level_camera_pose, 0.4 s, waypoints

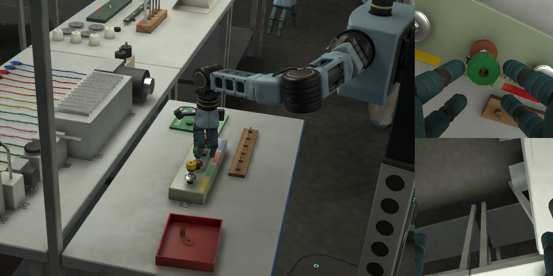R 303 696 2149, 0 100 0, -48 0 -88, 112, tips 19 -66 131, 19 66 131, -19 66 131, -19 -66 131. L 42 877 1568, 0 100 0, -17 0 99, 33, tips 19 24 131, 19 -24 131, -19 -24 131, -19 25 131. Base. Camera 981, 3 47 88, 100 -6 0
R576674787500600500452500412112t500500500i500500500m500500500r500500500 L510719642500600500483500599033t500500500i500500500m500500500r500500500 B500500500

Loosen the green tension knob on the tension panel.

L508719637499600501582500557033i500501500r500500501
